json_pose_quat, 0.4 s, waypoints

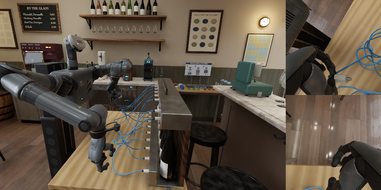R 425 -462 178, 34 49 -80, -41 -69 -60, 12, tips 17 26 108, 26 66 109, 6 44 75, -13 40 66. L 350 -2 307, 42 -23 -88, 83 -28 48, 0, tips 15 -38 106, 25 -54 108, 6 -45 63, -14 -43 56. Base. Camera 601 -997 636, -7 96 -28, 100 8 2
{"right": {"position": [0.425, -0.462, 0.178], "rotation": [0.299, -0.913, 0.257, -0.104], "gripper": 0.012, "thumb": [0.017, 0.026, 0.108], "index": [0.026, 0.066, 0.109], "middle": [0.006, 0.044, 0.075], "ring": [-0.013, 0.040, 0.066]}, "left": {"position": [0.350, -0.002, 0.307], "rotation": [0.224, 0.793, 0.556, 0.111], "gripper": 0.000, "thumb": [0.015, -0.038, 0.106], "index": [0.025, -0.054, 0.108], "middle": [0.006, -0.045, 0.063], "ring": [-0.014, -0.043, 0.056]}, "base": [0.000, 0.000, 0.000]}

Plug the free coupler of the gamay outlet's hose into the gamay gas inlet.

{"right": {"rotation": [0.300, -0.913, 0.256, -0.104], "thumb": [0.018, 0.026, 0.108], "index": [0.026, 0.066, 0.108], "middle": [0.006, 0.044, 0.074], "ring": [-0.013, 0.041, 0.066]}, "left": {"position": [0.399, -0.081, 0.331], "rotation": [0.303, 0.880, 0.358, 0.076], "thumb": [0.019, -0.049, 0.101], "index": [0.024, -0.043, 0.101], "ring": [-0.013, -0.043, 0.056]}}
